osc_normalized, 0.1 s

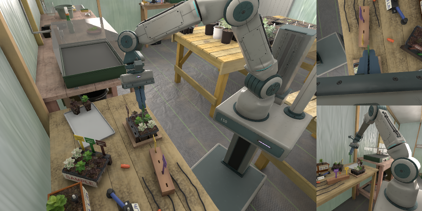R 545 -229 255, 16 42 -89, 94 -35 0, 1. Camera 861 200 682, -53 -57 -63, -74 67 1

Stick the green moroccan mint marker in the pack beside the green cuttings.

[-0.019, -0.142, -0.006, 0.001, 0.001, 0.019, 1.00]
